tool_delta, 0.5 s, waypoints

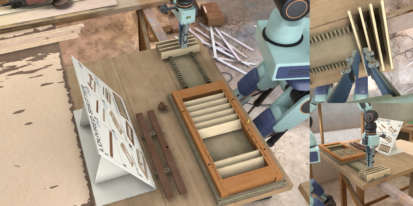R 95 985 1277, 0 100 -1, -29 1 96, 12. Camera 1056, -2 73 69, 100 2 0

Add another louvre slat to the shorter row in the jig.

R500498519498500500488
